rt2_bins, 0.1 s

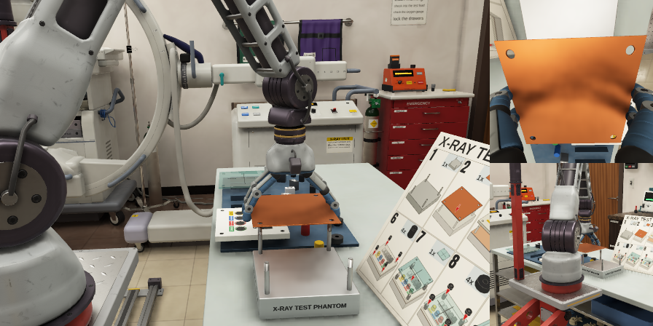R 670 263 97, 1 1 -100, -100 1 -1, 126, tips 18 -86 138, 18 86 137, -18 87 137, -18 -86 138. Base. Camera 551 -470 405, 4 96 -26, 100 -5 -3

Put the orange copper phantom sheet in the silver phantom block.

0 128 110 128 129 129 127 0 128 128 128 128 128 128 128 128 128 128 128 128 128 128 128
